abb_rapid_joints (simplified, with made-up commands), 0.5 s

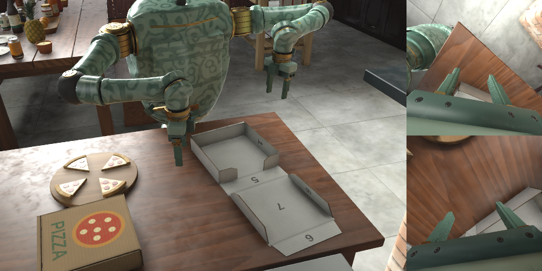R joints 93 40 -83 104 121 -113 38, 506 -176 108, -1 1 -100, -88 47 1, 89. L joints 115 72 -102 141 125 -101 26, 351 258 143, 0 -7 -100, 96 28 -1, 60. Torso joints 243. Base. Camera 1359 -466 718, -78 33 -53, 41 91 -3
T_ROB_R: MoveAbsJ [93.4,40.3,-83.2,103.6,121.4,-112.8,37.9], v10, fine, tool0;
T_ROB_R: g_MoveTo 89.3;
T_ROB_L: MoveAbsJ [114.8,71.8,-101.6,141.0,125.1,-100.7,26.0], v10, fine, tool0;
T_ROB_L: g_MoveTo 59.8;
Set_torso [243.2];
Set_base [0.0,0.0,0.0];

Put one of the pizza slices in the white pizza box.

T_ROB_R: MoveAbsJ [93.0,62.7,-83.8,117.0,121.2,-109.7,45.8], v300, fine, tool0;
T_ROB_L: MoveAbsJ [117.8,79.5,-101.9,139.0,130.8,-111.0,25.2], v150, fine, tool0;
